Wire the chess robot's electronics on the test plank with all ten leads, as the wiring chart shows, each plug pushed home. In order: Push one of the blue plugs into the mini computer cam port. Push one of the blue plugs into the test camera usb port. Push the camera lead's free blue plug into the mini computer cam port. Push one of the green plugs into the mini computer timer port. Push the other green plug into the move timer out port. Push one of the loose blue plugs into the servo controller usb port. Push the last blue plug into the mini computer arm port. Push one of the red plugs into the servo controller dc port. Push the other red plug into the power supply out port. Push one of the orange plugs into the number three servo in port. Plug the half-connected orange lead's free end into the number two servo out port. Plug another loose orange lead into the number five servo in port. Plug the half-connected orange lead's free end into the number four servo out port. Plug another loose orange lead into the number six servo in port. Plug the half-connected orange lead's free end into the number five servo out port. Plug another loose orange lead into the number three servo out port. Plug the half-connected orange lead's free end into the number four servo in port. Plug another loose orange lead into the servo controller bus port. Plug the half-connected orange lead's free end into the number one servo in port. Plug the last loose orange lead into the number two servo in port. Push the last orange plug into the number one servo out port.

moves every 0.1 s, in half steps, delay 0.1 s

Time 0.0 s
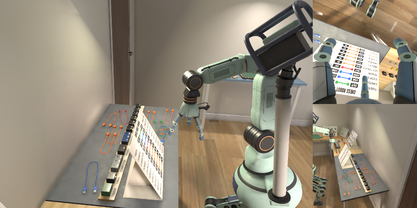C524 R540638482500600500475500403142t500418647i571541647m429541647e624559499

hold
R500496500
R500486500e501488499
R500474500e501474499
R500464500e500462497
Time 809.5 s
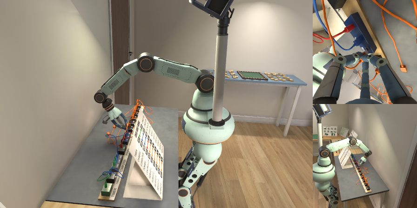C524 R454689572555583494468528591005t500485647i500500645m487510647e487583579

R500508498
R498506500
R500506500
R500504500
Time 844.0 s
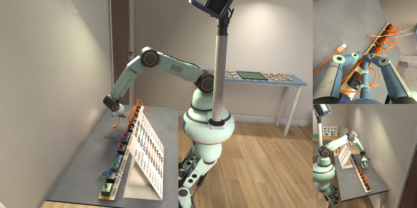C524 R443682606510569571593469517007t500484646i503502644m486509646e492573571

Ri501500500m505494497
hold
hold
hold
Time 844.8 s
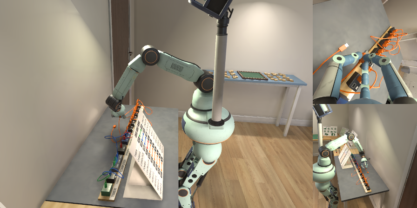C524 R443683604495572569590473535008t500484646i504502644m486509646e495566570

R499508478469448508500t500507497i498499500
R499508478462450505500i497499499m507492496
R501508479455452503500
R502506481453456501500
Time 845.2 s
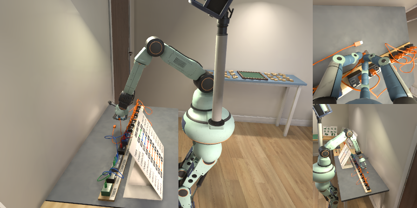C524 R442685598469584544570489571007t500485646i503502644m486508646e502555577

R506502482452458495500m508492495
R506498482451458494500
R503496487459464492500
R506496492469470489500
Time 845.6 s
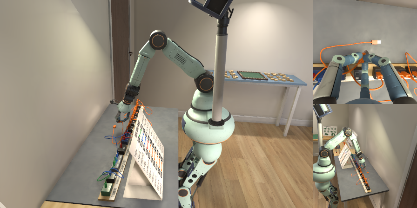C524 R443686592464593502544515588007t500485646i502502644m486508646e505550589

R507494494472472486500
R509492494473466482500
R509488494471456476500t499507496i499499499
R512486497478450470500
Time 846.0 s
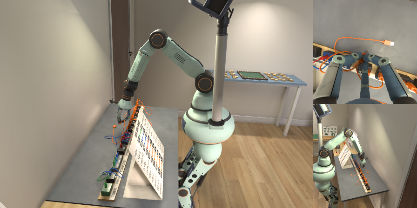C524 R446684590479595475524529593007t500485646i502502644m486508646e504553597

R512486499488448468500
R509488496498448466500
R509488494505448464500
R511488493514450464500
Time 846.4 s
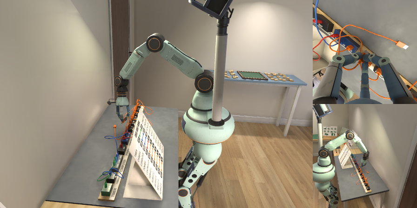C524 R450681589514594468495533594007t500485645i503502644m486508646e498561596

R513490493518452465500
R512500489524456463500
R509514487528460462500t499507497i500499500m509492495
R506532490522472472500
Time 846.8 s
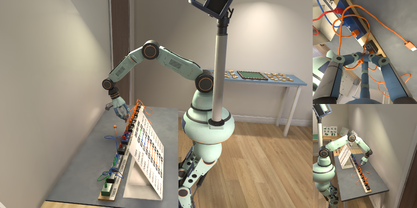C524 R454680588547588493470523593007t500485645i503502644m486508646e491573587

R503548495511486485500
R502536500t499505498i501501501m505494496
R500516500500500498500
R500502498i501501501
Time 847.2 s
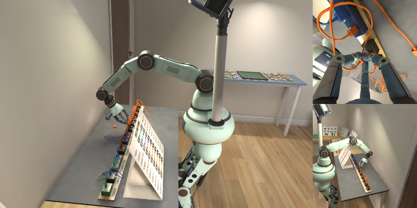C524 R455687588556583504464520591007t500484646i503502645m487508646e488582584

hold
hold
hold
hold
R500512500499500488500
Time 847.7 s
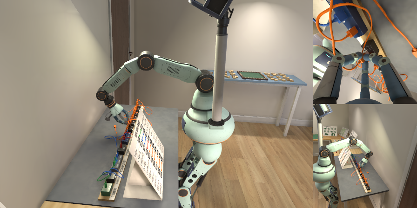C524 R455687587556583504464520591008t500484646i504502645m486508645e488582584

R500522500497502478500
R500522498498502484500
R500512500501500494500m505494497
R502506500
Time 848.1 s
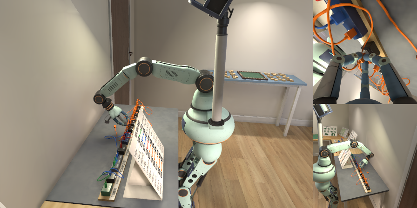C524 R456690587565576502467525591008t500484646i504502645m486508645e485593584

R500504500
R500504500
R500504500
R500504500
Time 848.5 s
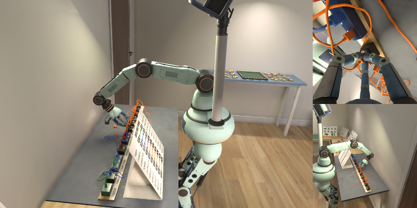C524 R456691587565576503467525591008t500484646i504502645m486509645e485593584

hold
Rt500504498i498499498m504496498
Rt500503499i499499499m503496499
hold
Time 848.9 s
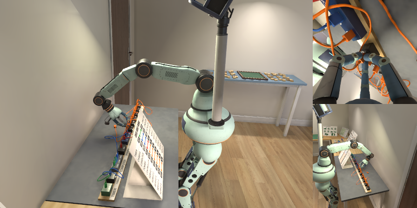C524 R456692587565576503467525591008t500484646i503502644m486509646e485594584

hold
R500502500499500502500t500505498i497498498m507494496
R502504500499500504500t500506497i496498497
R502506500501500504500m508495496
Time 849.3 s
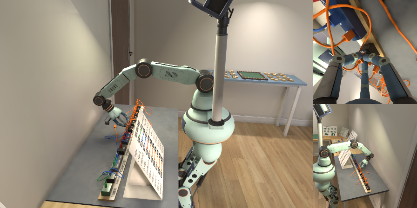C524 R456692587564577502467525591007t500484646i502501644m486508646e485592584

R502506500501500504500t500507497i496498498m509495496
R502508500t500508497i494497497m511494495
Rt500510496i492496496m513493494
Rt500511495i491495494m514491492
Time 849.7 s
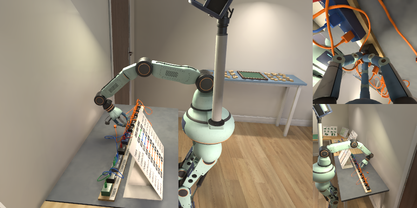C524 R456693587563578503466524591006t500485646i501501643m486508646e485592584

R502504501t500513494i489493492m516490491
Rt500514493i487492490m518489489
hold
hold
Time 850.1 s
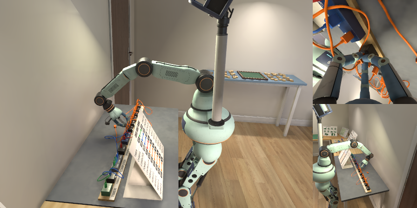C524 R456693587562578503466524591005t500485646i501501643m486508646e485592584

hold
R502500500t500511495i492496494m514492492
R504494501499500506500t500503498i504502500m505497497
R504488501499500515500t500496500i515508503m497501500
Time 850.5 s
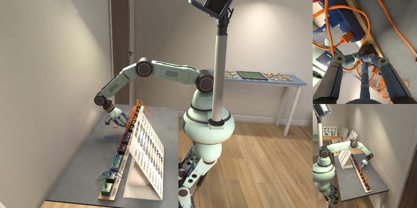C524 R456693587561579503466523591006t500485646i502501643m487509646e486590584

R507478502499500529500t500494501i517510504m495502501
R509472502496500544500t500494501m494501501
R513474501497500554500i507504501
R515480502496500559500t500499500i502501500m495501501
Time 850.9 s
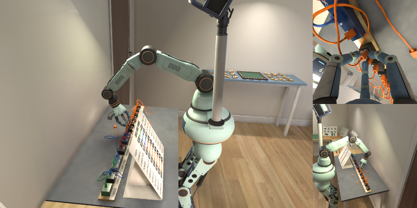C524 R457689587535594501461513591025t500479647i518510647m483510646e494567585

R517486502496500559500m496501501
R517490502497500554500t500501500
R511494501500500533500
hold
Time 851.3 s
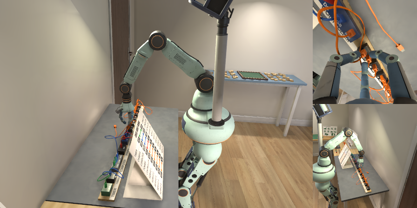C524 R459686588500600500458500591026t500480647i518510647m481510647e505550586

hold
Rm500500501
hold
hold
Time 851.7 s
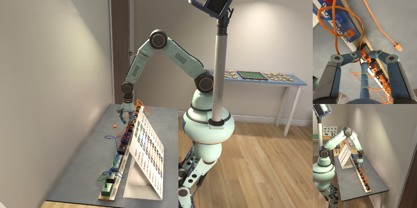C524 R459686588499600500458500591026t500480647i518510647m480511647e505550586

Rm501500500
Rm501500500
Rm502500500
Rm502500499
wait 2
Rt500503500i498499500m503499500
R500500500t500505500i496498500m505498500
Rt500505500i496497500
Rt500505500i496497500m505497500
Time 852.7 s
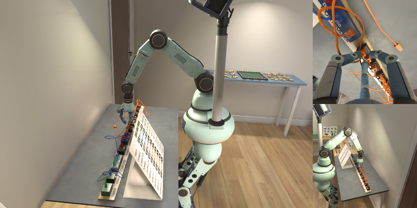C524 R459686588499600500458500591019t500483647i516509647m485509647e505550586

R500500502t500505500i496497500m504497500
R500504502t500502499i498499499m502498499
R500506500t500506497i493496496m507496496
R500510500t500501499i498499499m502499499
